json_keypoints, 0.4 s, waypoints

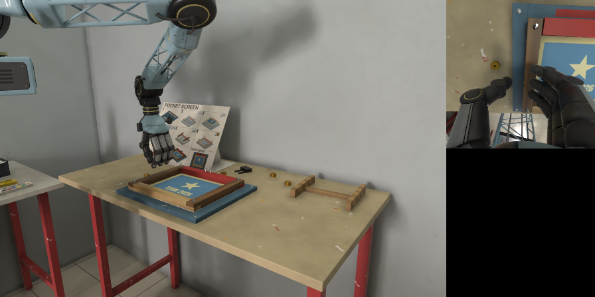R 535 219 93, 1 2 -100, 35 -94 -1, 33, tips 0 -29 176, 30 27 178, 0 27 178, -30 27 178. Camera 168 -948 433, 48 84 -25, 86 -50 -2
{"arm": {"points": [533.0, 217.1, 212.9, 525.4, 244.0, 93.2, 544.0, 193.9, 92.7], "thumb": [0.0, -29.3, 176.0], "index": [30.3, 27.2, 178.2], "middle": [0.0, 27.3, 177.8], "ring": [-30.3, 27.1, 178.3]}}

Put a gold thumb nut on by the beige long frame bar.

{"arm": {"points": [530.8, 220.5, 215.7, 512.6, 239.6, 95.7, 555.1, 207.2, 95.9], "index": [30.3, 27.4, 178.5], "middle": [0.0, 27.3, 178.2], "ring": [-30.3, 26.9, 177.7]}}
